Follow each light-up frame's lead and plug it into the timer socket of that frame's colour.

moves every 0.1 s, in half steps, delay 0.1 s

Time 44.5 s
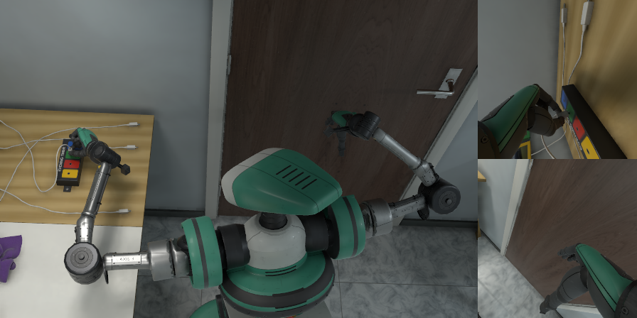C557 R597877522499600500476500597096t515488623i521606624m504606625r487607622l472604602e668877473 L390913524421562502496498400000t515463624i516443626m506455563r490457556l478458551e418884415

L493522495t505473487
hold
L493522495
hold
Lt507473488
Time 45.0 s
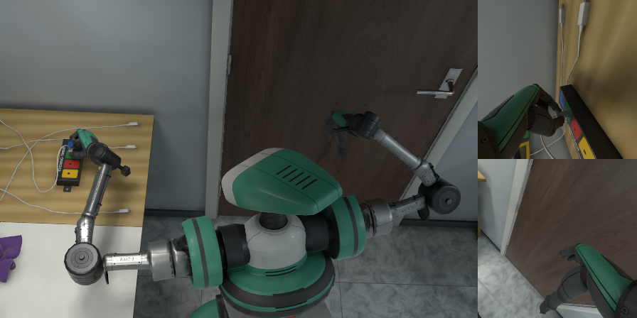C557 R597877522499600500476500597096t515488623i521606624m504606625r487607622l472604602e668877473 L390914524421562502496498400000t515462623i516442626m506455563r490457556l478458551e418883415

L493516497498500498500t504486495i503517494
L498504500500500500500t500501500i500501500
L500500500i500499500
L498500500t500501500i500499500
L510492499t500501500i500499500
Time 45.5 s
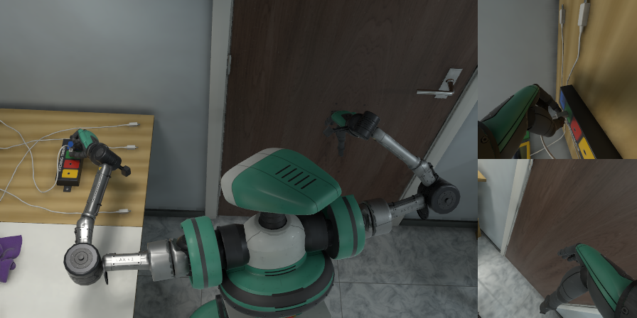C557 R596877522500600500476500597096t515488623i521606624m504606625r487607622l472604602e668877473 L390914524421562502496498400002t515464624i515440626m506455563r490457556l478458551e418884415

L532476497t500502500i500498500
L547470489501500490500t500509500i499493499m500501504r500501504l501502503
L546476471502498471500t500508500l500501503
L538486454502496455500i499495499m500501508r500502507l501502506
L530494441502496445500t500502501i500499500l500500504e512474444
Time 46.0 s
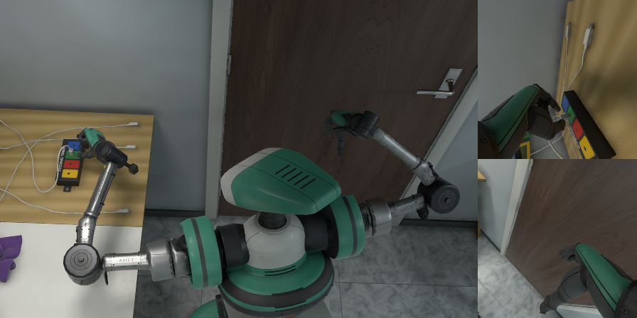C557 R596877522500600500476500597096t515488623i521606624m504606625r487607622l472604602e668877473 L400909520431572502496499400012t514472624i515433625m507456566r490458559l478459553e419880410

L527496437502498441500r500500503e519474437
L527498435503496437500m500499503r500500502l500500502e523474436
L527500435501496437500m500500502r500500502e525478438
L527498435503496437500m500500502r500501503e526484446
L527500435503496437500m500500502r500500502l501500501
